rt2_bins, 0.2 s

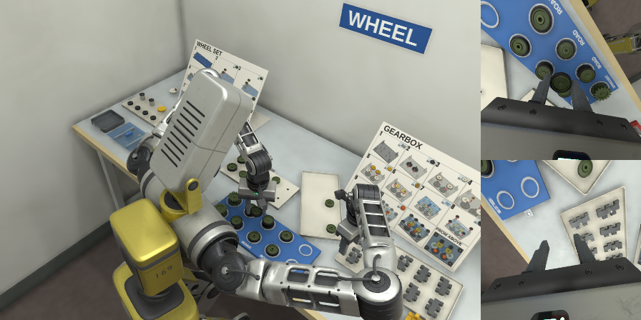R 416 -265 122, 0 0 -100, 100 5 0, 48. L 296 11 94, 1 0 -100, -72 70 0, 39. Base. Camera -215 -588 1045, 44 59 -68, 80 -60 0

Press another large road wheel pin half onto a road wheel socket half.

0 128 128 128 128 128 128 143 110 111 124 128 128 128 188 128 128 128
